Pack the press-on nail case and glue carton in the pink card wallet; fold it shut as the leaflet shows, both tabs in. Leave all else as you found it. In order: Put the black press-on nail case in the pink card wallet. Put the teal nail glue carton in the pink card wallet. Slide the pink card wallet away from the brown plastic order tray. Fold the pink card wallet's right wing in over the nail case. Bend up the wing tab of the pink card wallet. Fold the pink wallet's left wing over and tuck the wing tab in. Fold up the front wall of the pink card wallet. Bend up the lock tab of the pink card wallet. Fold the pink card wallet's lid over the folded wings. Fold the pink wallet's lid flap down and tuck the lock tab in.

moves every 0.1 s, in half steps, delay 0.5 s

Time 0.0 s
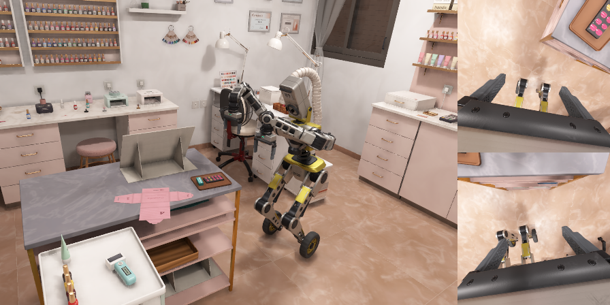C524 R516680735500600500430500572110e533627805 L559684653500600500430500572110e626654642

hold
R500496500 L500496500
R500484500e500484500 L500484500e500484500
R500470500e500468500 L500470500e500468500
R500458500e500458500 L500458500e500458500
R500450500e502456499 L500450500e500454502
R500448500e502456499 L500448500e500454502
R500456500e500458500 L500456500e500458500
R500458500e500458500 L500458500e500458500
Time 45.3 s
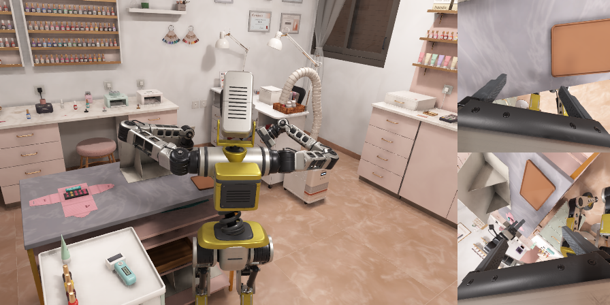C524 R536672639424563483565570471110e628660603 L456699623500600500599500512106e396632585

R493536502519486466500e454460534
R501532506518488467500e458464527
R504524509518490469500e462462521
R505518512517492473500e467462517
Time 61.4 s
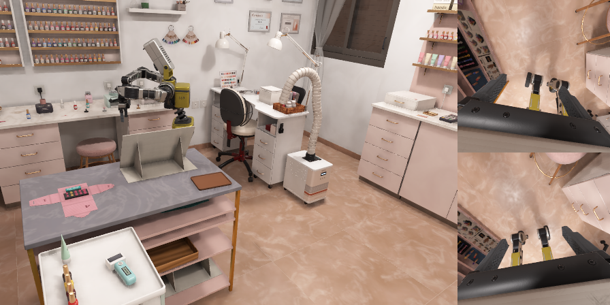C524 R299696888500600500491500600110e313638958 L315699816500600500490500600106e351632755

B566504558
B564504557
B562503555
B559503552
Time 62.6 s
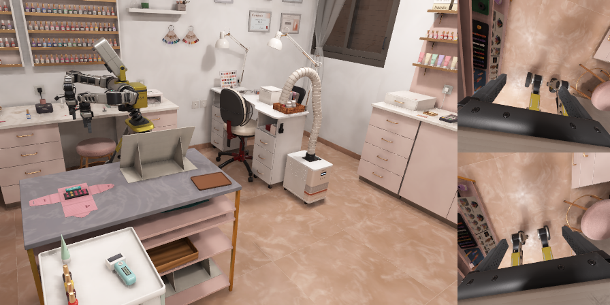C524 R225696807501600500442500581110e201638874 L275699753500600500441500581106e337632718

B529501525
B525500521
B520500518
B515500514
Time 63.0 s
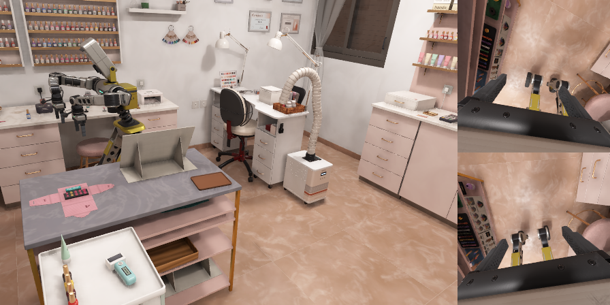C524 R215696783500600500432500574110e183638848 L270699736500600500432500573106e336632709

B511500510
B508500506
hold
hold
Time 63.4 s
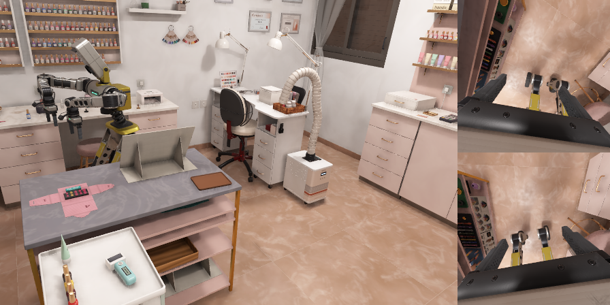C524 R210696768500600500427500568110e173638830 L269699725500600500427500568106e336632703

hold
hold
hold
B502500502
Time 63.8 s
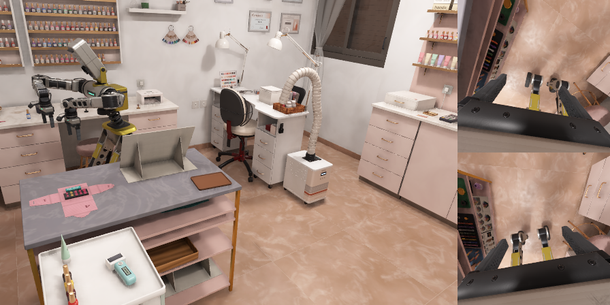C524 R208696761500600500425500566110e169638822 L268699720500600500424500565106e337632700

B509500509
B519500519
B530501530
L500502498 B539502540
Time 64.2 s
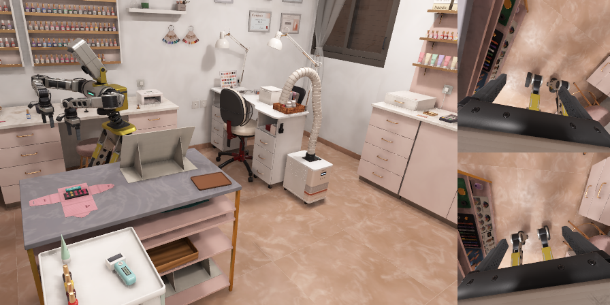C524 R208696761500600500425500566110e169638822 L268699720500600500424500565106e337632700

B548502549
R501500496 B555502556
B560503562
B564504566
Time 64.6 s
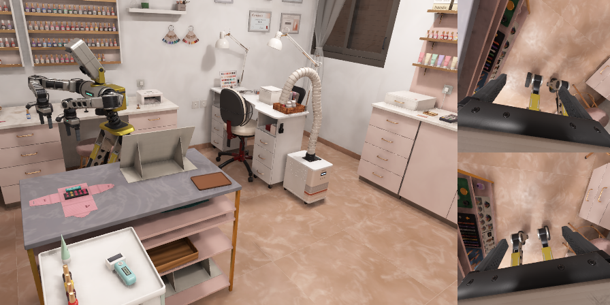C524 R207696754500600500422500563110e166638816 L269699716500600500422500562106e337632699

R502500500 L502500499 B566505569
B566505569
B565504568
B563504565
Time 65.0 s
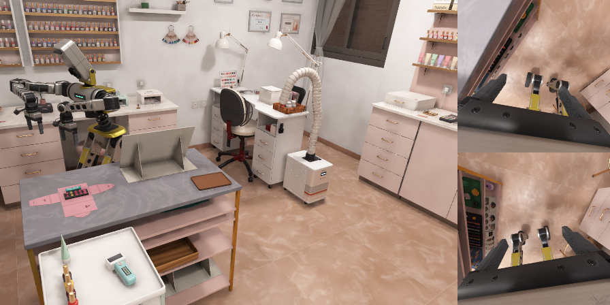C524 R204696724500600500413500550110e156638782 L272699696500600500413500550106e342632691

B558503560
B552503553
B544502546
B536501537
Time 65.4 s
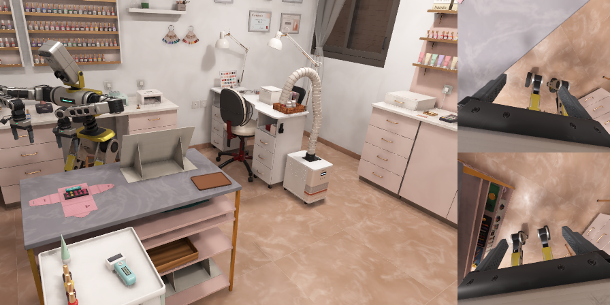C524 R209696685500600500405500531110e150638732 L281699671500600500405500530106e350632681

B526500527
L498500501 B516500517
R497500503 B506500508
B500500509
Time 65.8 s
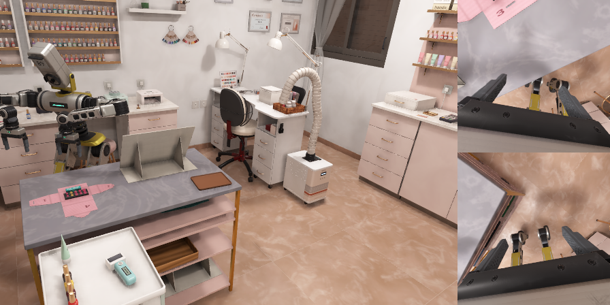C524 R219696653500600500401500513110e153638687 L292699652500600500401500513106e359632674

B499500519
R502498499 B500500534
L502500499 B500500547
R502500500 B500500558
